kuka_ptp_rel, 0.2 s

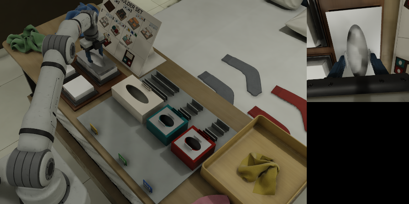R joints -43 66 48 0 66 -48, 593 502 92, 0 -1 -100, 100 2 0, 57. Torso joints 537. Camera 32 -579 1145, 43 49 -76, 76 -66 0

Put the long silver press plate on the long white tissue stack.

PTP_REL {A1 0.00, A2 0.19, A3 -0.21, A4 0.01, A5 0.03, A6 -0.01}
GRIP(43.9)
